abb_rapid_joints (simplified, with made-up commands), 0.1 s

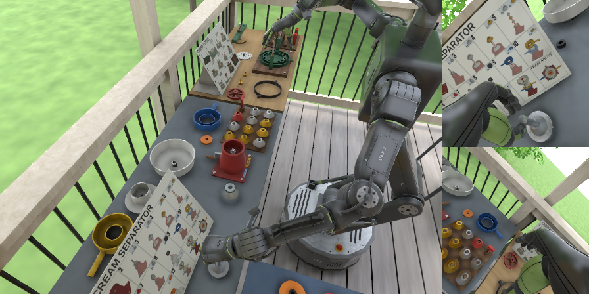R joints 105 55 -89 117 77 -73 50, 478 -176 391, -1 0 -100, 96 26 -1, 96, tips 15 -12 123, 21 106 124, 4 106 125, -13 107 122, -28 104 102. L joints 8 66 2 49 90 -53 -43, 401 694 118, 0 0 -100, -100 -8 0, 22, tips 16 -29 123, 23 -65 124, 6 -66 124, -10 -40 65, -21 -39 59. Torso joints 451. Base. Camera 248 1006 964, 28 -64 -72, -92 -39 -1
T_ROB_R: MoveAbsJ [105.1,55.1,-88.8,116.6,76.9,-73.2,49.6], v10, fine, tool0;
T_ROB_R: g_MoveTo 96.0;
T_ROB_R: Set_thumb [15.0,-12.0,123.1];
T_ROB_R: Set_index [21.1,105.6,124.2];
T_ROB_R: Set_middle [4.0,106.3,125.3];
T_ROB_R: Set_ring [-12.5,106.7,121.6];
T_ROB_R: Set_little [-28.1,104.4,102.2];
T_ROB_L: MoveAbsJ [7.9,65.8,1.8,49.1,89.7,-52.5,-42.9], v10, fine, tool0;
T_ROB_L: g_MoveTo 22.1;
T_ROB_L: Set_thumb [15.6,-28.8,123.1];
T_ROB_L: Set_index [23.3,-65.5,124.2];
T_ROB_L: Set_middle [6.3,-66.2,124.4];
T_ROB_L: Set_ring [-9.9,-40.4,65.3];
T_ROB_L: Set_little [-21.3,-39.5,59.0];
Set_torso [451.1];
Set_base [0.0,0.0,0.0];

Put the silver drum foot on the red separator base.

T_ROB_L: MoveAbsJ [9.6,63.2,1.1,46.0,89.2,-51.3,-46.3], v150, fine, tool0;
T_ROB_L: g_MoveTo 29.2;
T_ROB_L: Set_thumb [15.0,-24.4,124.5];
T_ROB_L: Set_index [23.8,-69.2,124.5];
T_ROB_L: Set_middle [6.5,-68.9,125.4];
T_ROB_L: Set_ring [-9.9,-39.5,66.3];
T_ROB_L: Set_little [-21.1,-39.8,59.6];
